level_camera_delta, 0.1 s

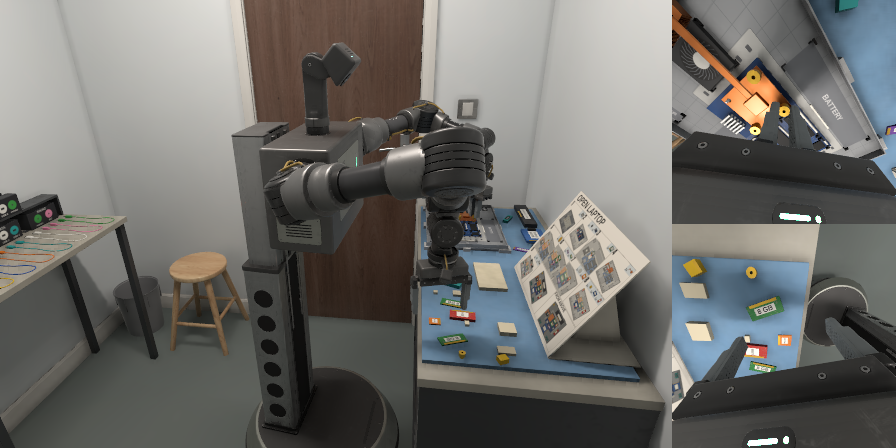R 225 605 862, 0 100 0, -100 0 -10, 110. L 507 644 1514, 0 100 0, 47 0 -88, 14. Base. Camera 1509, -2 40 92, 100 4 0

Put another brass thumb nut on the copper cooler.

R500500500 L500502500500512500497 B500500500
